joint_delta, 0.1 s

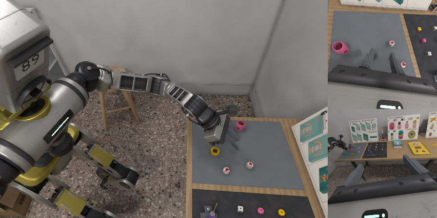R joints -10 59 90 144 -69 89 9, 260 -324 286, 89 34 -29, 39 -91 13, 110. L joints 57 36 -45 96 -146 79 39, 621 217 57, 72 0 -70, -1 -100 -1, 42. Torso joints 242. Base. Camera 568 -222 691, -29 60 -74, 93 37 -6

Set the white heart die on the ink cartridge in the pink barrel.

L506458479503496502500500
